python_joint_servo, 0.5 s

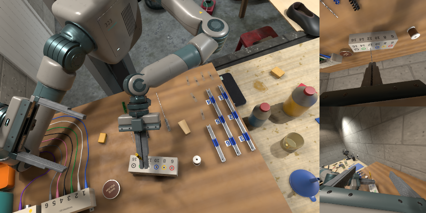R joints -10 58 85 143 -78 89 38, 356 -468 328, 92 24 -29, 14 -94 -32, 128. L joints 81 -15 -85 99 -144 68 -118, 488 -403 122, 44 -69 -58, 84 54 0, 3. Torso joints 589. Camera 693 -440 800, -36 31 -88, 83 54 -15
right.servo_j([-0.167, 1.020, 1.479, 2.501, -1.367, 1.553, 0.655])
right.gripper.move(0.128)
left.servo_j([1.422, -0.263, -1.482, 1.724, -2.514, 1.192, -2.066])
left.gripper.move(0.003)
torso.move(0.589)

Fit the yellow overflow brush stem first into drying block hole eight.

right.servo_j([-0.167, 1.025, 1.478, 2.499, -1.367, 1.552, 0.658])
left.servo_j([1.486, -0.195, -1.406, 1.701, -2.397, 1.161, -2.166])
left.gripper.move(0.000)
torso.move(0.588)
